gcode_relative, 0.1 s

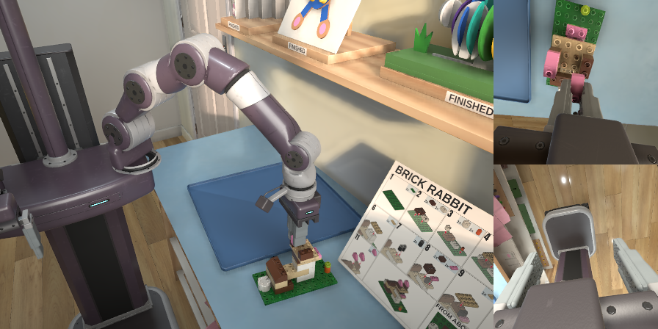R 337 -97 260, 0 0 -100, 0 -100 0, 94. L 444 460 158, -1 -1 -100, 100 -9 -1, 14. Base. Camera 974 114 742, -78 34 -52, 43 90 -5

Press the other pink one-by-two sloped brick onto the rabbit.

T2 G91 G1 X3.2 Y2.3 Z-4.2 A0.3 B0.2 C-0.7 S0.5
